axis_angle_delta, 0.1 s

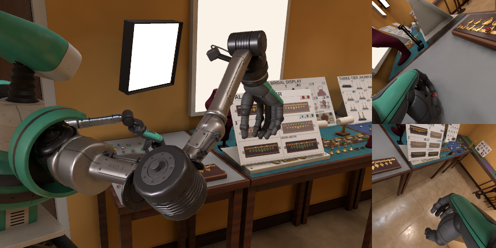R 419 -442 338, -19 0 -98, 98 0 -19, 36, tips 15 21 124, 21 72 125, 4 72 125, -12 73 122, -27 75 109. L 636 182 6, 6 -3 -100, -91 40 -7, 2, tips 18 -34 106, 18 -58 108, 7 -44 70, -10 -40 62, -21 -39 56. Base. Camera -219 -862 600, 67 67 -31, 71 -70 2

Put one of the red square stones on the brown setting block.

right position: 0.0 0.0 0.0; gripper: 3.6; thumb: 0.0 0.0 0.0; index: 0.0 0.1 0.0; little: 0.0 0.0 0.0
left position: 0.5 -1.7 1.4; rotation: -0.12 -0.10 0.99 0.2; gripper: 0.0; thumb: 0.0 -0.4 -0.2; index: 0.1 0.5 -0.2; middle: 0.0 0.0 -0.3; ring: 0.0 0.0 -0.3; little: 0.0 0.0 -0.1
base: 0.0 0.0 0.0
